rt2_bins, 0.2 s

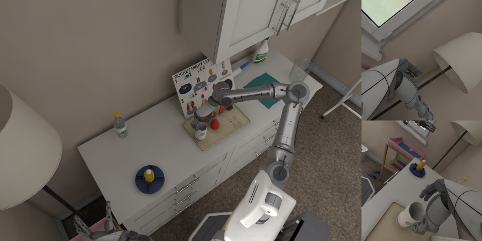R 525 -282 152, 0 0 -100, 33 95 0, 70, tips 12 8 134, 26 94 135, 7 94 135, -11 43 71. L 545 405 320, 94 -35 5, -34 -94 -3, 104, tips 9 10 133, 25 -112 135, 7 -113 135, -11 -113 131. Base. Camera 139 393 1333, 35 -43 -83, -76 -65 2

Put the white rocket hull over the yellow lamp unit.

0 129 128 114 128 128 128 83 128 128 128 128 128 128 128 128 128 128 128 128 128 128 128 128 128 128 0 128 128 128 128 128 128 128 128 128 128 128 128 128 128 128
